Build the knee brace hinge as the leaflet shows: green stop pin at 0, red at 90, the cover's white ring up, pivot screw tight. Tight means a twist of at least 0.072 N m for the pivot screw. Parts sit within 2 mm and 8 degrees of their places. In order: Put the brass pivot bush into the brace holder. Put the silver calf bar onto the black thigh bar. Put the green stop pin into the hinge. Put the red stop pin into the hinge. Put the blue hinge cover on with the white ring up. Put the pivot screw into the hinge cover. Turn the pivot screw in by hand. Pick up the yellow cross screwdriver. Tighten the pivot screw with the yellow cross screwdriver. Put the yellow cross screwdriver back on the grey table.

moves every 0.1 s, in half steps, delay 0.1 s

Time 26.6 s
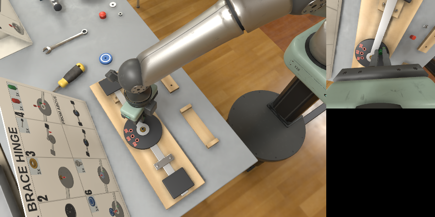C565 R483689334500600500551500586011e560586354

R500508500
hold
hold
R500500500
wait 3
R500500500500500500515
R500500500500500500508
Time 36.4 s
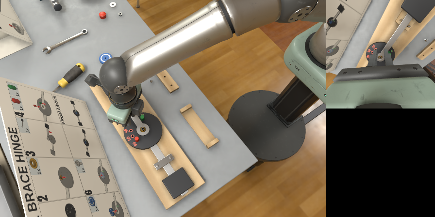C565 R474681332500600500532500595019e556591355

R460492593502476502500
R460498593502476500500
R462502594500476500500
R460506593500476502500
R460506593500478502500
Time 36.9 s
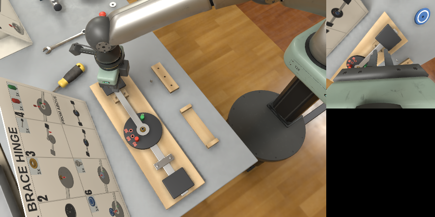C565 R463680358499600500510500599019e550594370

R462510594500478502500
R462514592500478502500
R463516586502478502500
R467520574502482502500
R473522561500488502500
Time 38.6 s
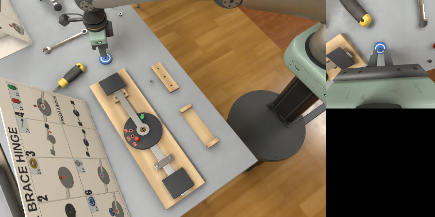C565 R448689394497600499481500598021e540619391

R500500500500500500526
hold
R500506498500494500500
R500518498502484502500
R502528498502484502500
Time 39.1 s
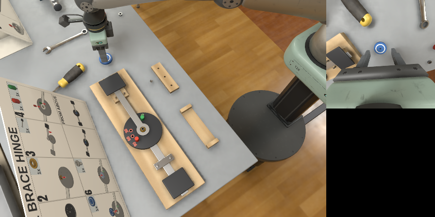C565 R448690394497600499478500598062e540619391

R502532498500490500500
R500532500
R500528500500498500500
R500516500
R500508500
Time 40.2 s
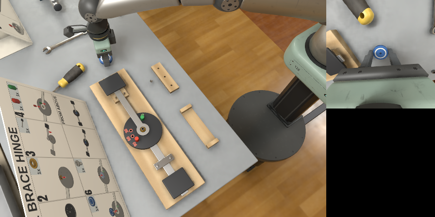C565 R448698394496600499471500596045e539621390

R500500500500500500490
R500500500500500500490
R500500500500500500490
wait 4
R502484498
R505468493
R511452477500498500500
R520448460500494500500
R531448440500490500500
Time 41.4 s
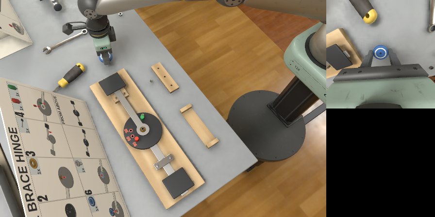C565 R449694392496600499471500596045e540615389

R539454425500486500500
R544464418500484498500
R545474414500482498500
R545482412500482500500
R547484412500482500500
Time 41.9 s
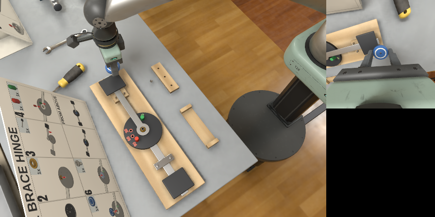C565 R460681371496600499458499591045e548595379

R547490414500482500500
R545496414500482500500
R545500412498482498500
R545502412498482498500
R544508418500484500500
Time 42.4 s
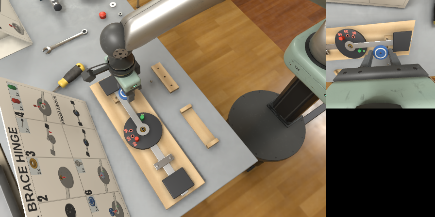C565 R473679347496600498443500582045e555585369

R542512421500486500500
R534518434500488500500
R526522449500490500500
R517522466
R511522479
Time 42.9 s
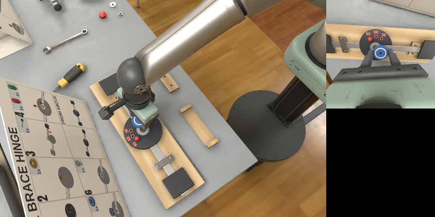C565 R483683327497600498433500574045e559584360

R505514493
hold
R500500500
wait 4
R500502500500498500500
R500504500
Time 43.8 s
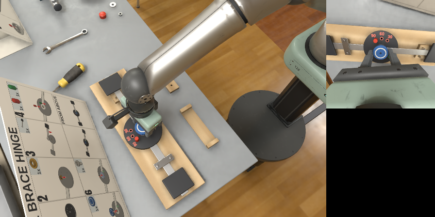C565 R484686325497600498432500574045e559585359

R500508502
R500508502
R500508500
R500508500
R500508500
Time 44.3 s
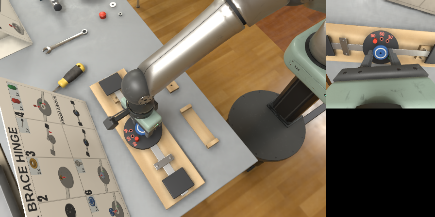C565 R484688325497600498432500573045e558586359

R498506500
R500508500
hold
hold
R500500500
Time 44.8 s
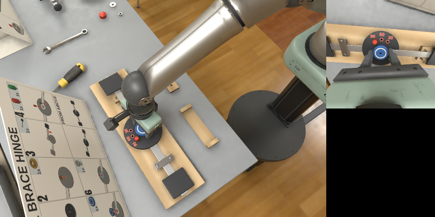C565 R484689325497600497432500573045e558586358

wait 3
R500500500500500500515
R500500500500500500509
hold
hold
R500496502
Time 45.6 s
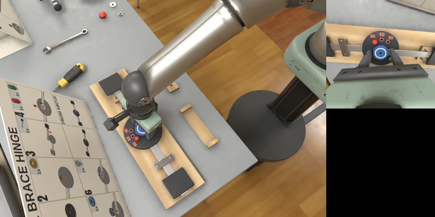C565 R484689325497600498432500573054e558586358

R501484506
R503472519500498500500
R504466539500494500500
R505468561500492498500
R509474580500490498500
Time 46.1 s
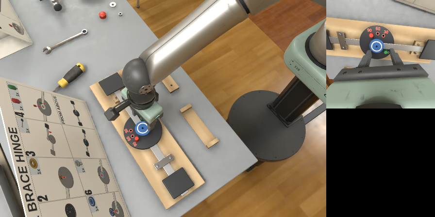C565 R485684329497600497430500572054e560582362

R511482591502488498500
R510492596502486498500
R508500594502486498500
R509508588502488498500
R509512578502490498500
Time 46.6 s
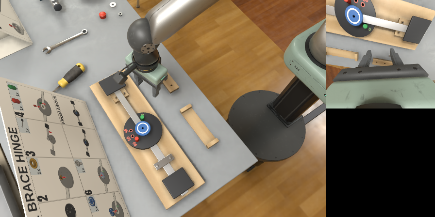C565 R487680354498600499422500563054e562574375

R507518566502492498500
R505522549502494498500
R504524531
R502522516500498500500
R501512506
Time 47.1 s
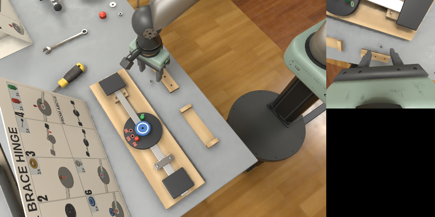C565 R489686370500600500418500557054e562574382

hold
hold
hold
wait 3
R498512500500500500469
R498526500
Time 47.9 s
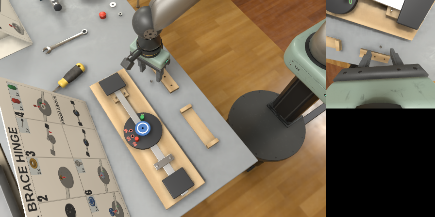C565 R489687370499600500418500557052e561574383

R498534498500500498500
R500534498
R500528500
R502522502
R500512500
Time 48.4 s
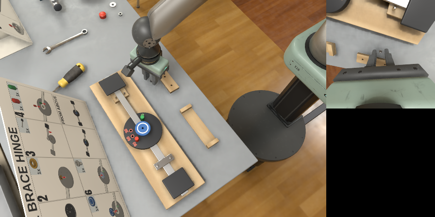C565 R489695370500600500418500557023e558579382

hold
R500500500
hold
R500500500500500500477
hold
hold
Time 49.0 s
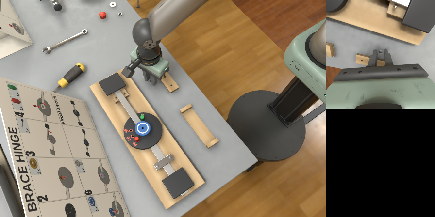C565 R489696370500600500418500557019e557579382

hold
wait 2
R500482498
R499464492500498500500
R498448473500490500500
R496442455500482500500
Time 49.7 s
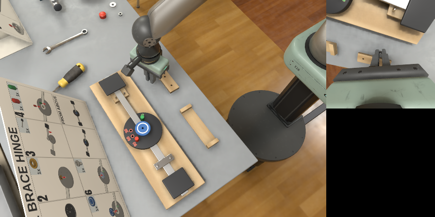C565 R489692369500600500418500557008e559578382

R495446439500472500500
R492458430500466500500
R490472428500464500500
R492480428500464500500
R494488428500464500500
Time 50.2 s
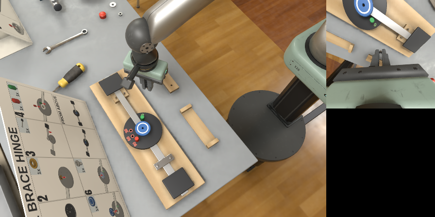C565 R487680353500600500406500533008e561575377

R494494428500464500500
R492498430500464500500
R491504434500468500500
R495510441500472502500
R495516449500476502500
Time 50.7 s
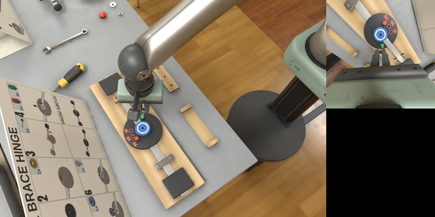C565 R485678334501600500400501500008e558581369

R495522463500486500500
R497524477500492500500
R500516488
hold
hold
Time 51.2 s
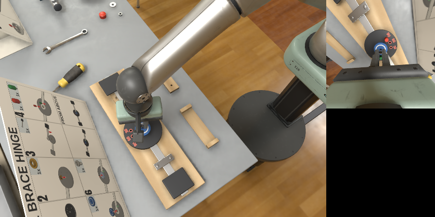C565 R484683325500600501401500486008e556586365

hold
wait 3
R500502500
R500506500
R500510500498500498500
R500510500
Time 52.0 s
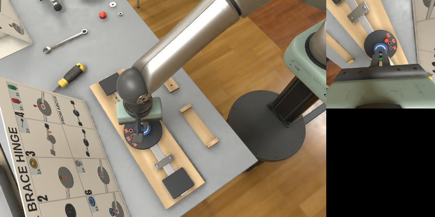C565 R484684324500600500401500486008e555587365

R500508500500500500500
R500508500
R500508500
R500508500
R500506500
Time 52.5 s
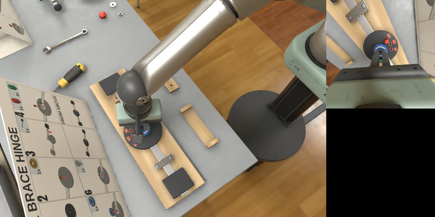C565 R484686325501600500401501486008e555588365

hold
hold
R500504500500542500500
R500504500500584500500
R500504500500600500500
R500504500500602500500
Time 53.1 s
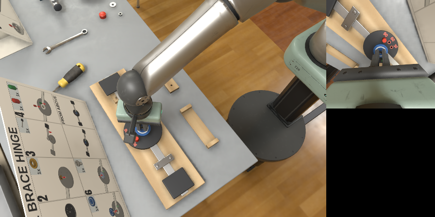C565 R484686325500600500402500517008e555588363

R500504500500602500500
R500504500500600500500
R500504500500600500500
R500504498500600500500
R500504498500600500500
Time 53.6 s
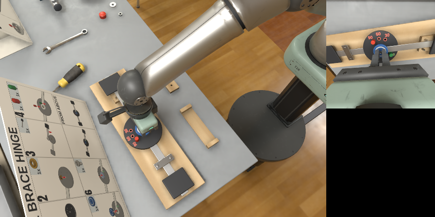C565 R484686325500600499457500590008e559587356

R500504498500602500500
R500502498500602500500
R500502498500602500500
R500502498500600500500
R500502498500600500500
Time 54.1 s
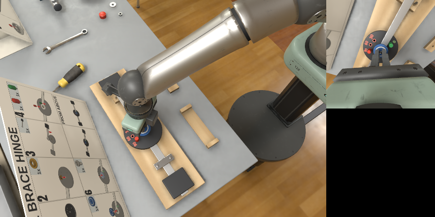C565 R484687325499600500549500587008e562587348

R500502498500600500500
R500502498500600500500
R500502498500600500500
R500502498500600500500
R500502498500600500500
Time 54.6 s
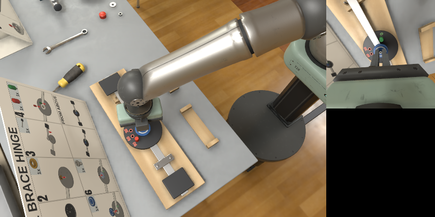C565 R484687325500600500599500511008e564590342

R500502498500600500500
R498502498500600500500
R498502498500592502500
R498502498500556502500
R498500498500520500500
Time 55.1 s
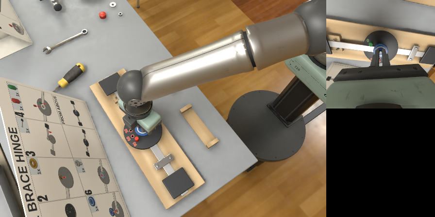C565 R484687325501600500573500432008e567593335

hold
hold
R498502498500498502514
R498500498500498502509
hold
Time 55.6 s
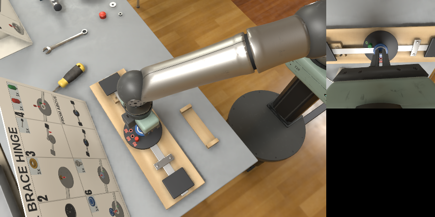C565 R484687325500600500560500420008e567593335

hold
R500500500500492500500
R500502500500454500500
R500500502500412500500
R500500502500394500500
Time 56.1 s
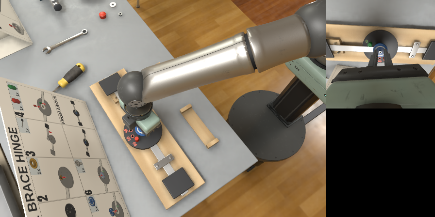C565 R484687324500600500572500431017e567593336

R500500500500392500500
R500500500500392500500
R500498500500390500500
R500500500500390498500
R500502500500392498500
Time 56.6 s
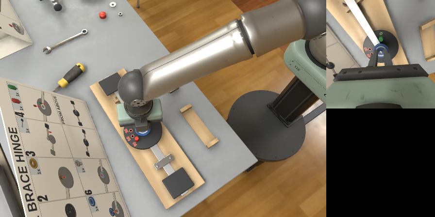C565 R484687325499600500596501526017e564589343

R500500500500392500500
R500498500500392500500
R500500500500392500500
R500500500500392500500
R502500500500392500500
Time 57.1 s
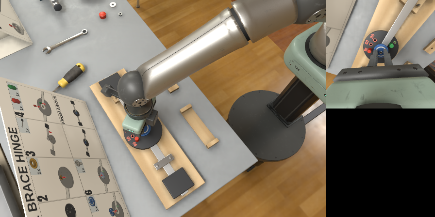C565 R484687325499600500526500596017e561587350

R500500500500392500500
R500500500500390498500
R500500500500390498500
R500502500500392500500
R500500500500392500500
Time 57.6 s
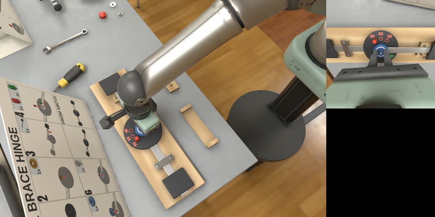C565 R484687324500600500437500578017e557587358

R500500500500392500500
R500500500500392500500
R500500500500392500500
R500500500500392500500
R500500500500392500500
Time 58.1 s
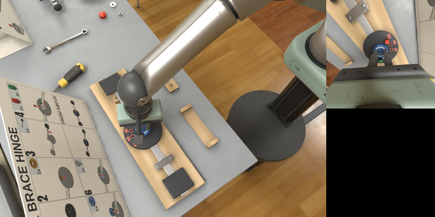C565 R484687324500600500403500476017e554588365

R500500500500392498500
R500500500500390498500
R500500500498398500500
R500500500498438500500
R500502500500480500500
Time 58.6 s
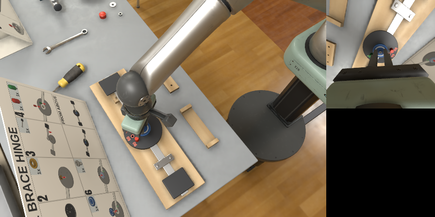C565 R484687324500600500470500405017e551591372

hold
hold
R500500500500500500483
R500500500
hold
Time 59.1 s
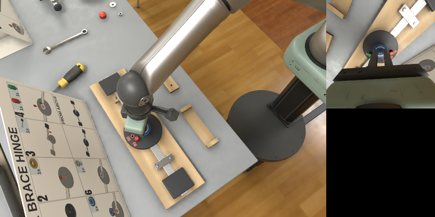C565 R484687325500600500479500402015e551591373

hold
R500500498500508500500
R500500498500546500500
R500500498500588500500
R500500498500606500500
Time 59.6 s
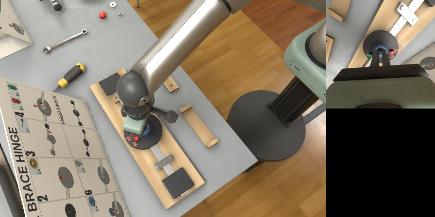C565 R484687325501600501465501406008e551591372

R500500498500608502500
R500500498500610502500
R500500498500610500500
R500500498500608500500
R500500498500608500500
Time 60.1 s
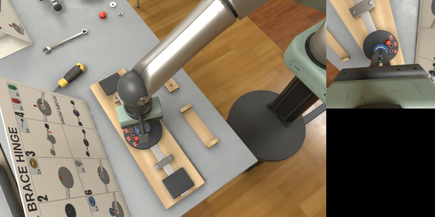C565 R484687325500600500402500482008e554588365

R500500498500608500500
R500500498500610500500
R500500498500610500500
R500500498500608500500
R500500498500608500500
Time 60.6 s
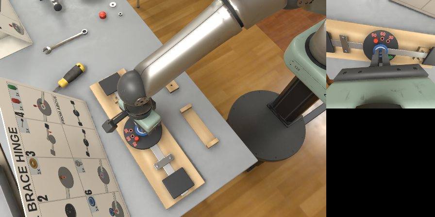C565 R484687325500600500435500576008e558587357

R500500498500608500500
R500500498500608500500
R500500498500610500500
R500500498500610502500
R500500498500608502500
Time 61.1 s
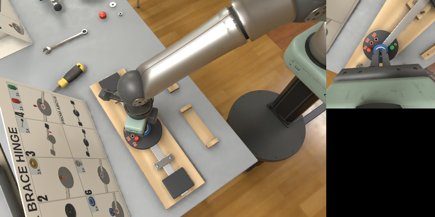C565 R484687325500600500522500597008e561588350

R500500498500608500500
R500500498500608500500
R500500498500610500500
R500500498500610500500
R500500498500608500500
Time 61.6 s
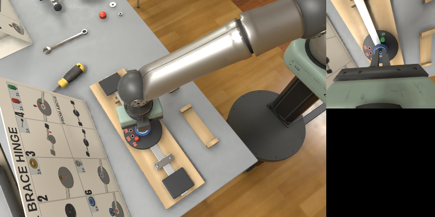C565 R484687325500600500595500530008e564590342

R500500498500608500500
R500500498500608500500
R500500498500602502500
R500500498500562502500
R500500498500520500500
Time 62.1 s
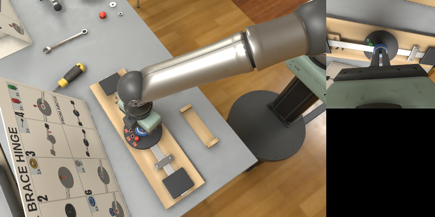C565 R484687325500600501575500433008e567593335

hold
R500500498500500500500
hold
hold
R500500498500498500514
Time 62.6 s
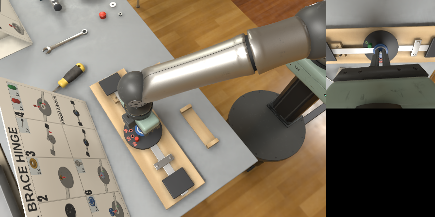C565 R484687325500600501560501420008e567593334

R500500498500498500509
R500500500
hold
R500500502500492500500
R500500502500454500500
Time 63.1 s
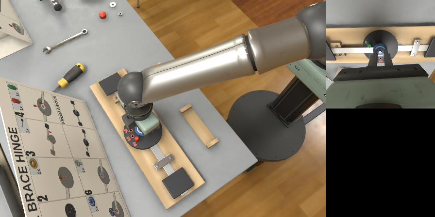C565 R484687324500600501561501421017e567593334

R500500502500412500500
R500500500500394498500
R500500500500392498500
R500500500498392500500
R500500500498392500500
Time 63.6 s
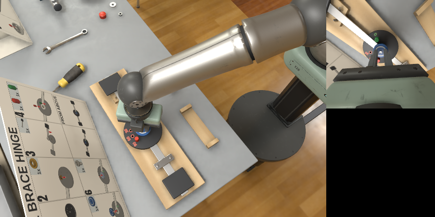C565 R484687325500600501600500495017e565591339

R500498500500392500500
R500500500500392500500
R500500500500390500500
R500500500500390500500
R500500500500392500500
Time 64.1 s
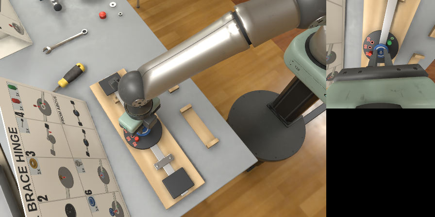C565 R484687324499600500554500584017e562588347

R500500502500392500500
R500500500500392498500
R500500500500392498500
R500502500500392500500
R500500500500390500500
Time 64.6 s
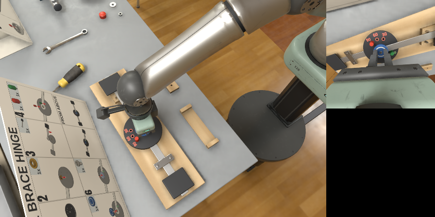C565 R484687325500600500455500590017e559587355

R500500500500392500500
R500500500500392500500
R502500500500392500500
R500500500500390500500
R500500500500390500500
